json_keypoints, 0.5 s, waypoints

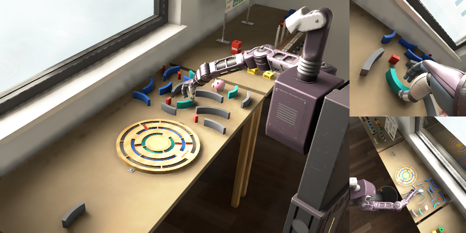R 667 -154 855, 0 0 -100, 99 -12 0, 28, tips 13 19 104, 20 59 105, 5 60 105, -8 34 56, -18 32 50. Base. Camera -414 1048 1847, 57 -59 -56, -70 -71 3
{"arm": {"points": [666.1, -153.8, 975.0, 643.0, -150.7, 854.9, 690.3, -156.5, 855.1], "thumb": [12.7, 19.1, 104.5], "index": [19.8, 59.1, 105.2], "middle": [5.1, 59.7, 105.4], "ring": [-8.3, 33.7, 55.6], "little": [-17.8, 32.4, 49.6]}, "base": [0.0, 0.0, 0.000]}

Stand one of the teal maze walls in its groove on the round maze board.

{"arm": {"points": [665.4, -154.9, 949.0, 650.7, -153.4, 829.0, 679.7, -156.6, 828.9], "thumb": [12.9, 28.1, 104.5], "index": [19.9, 48.9, 105.3], "middle": [5.1, 48.9, 105.5], "ring": [-8.3, 33.8, 55.4], "little": [-17.2, 32.3, 50.5]}}
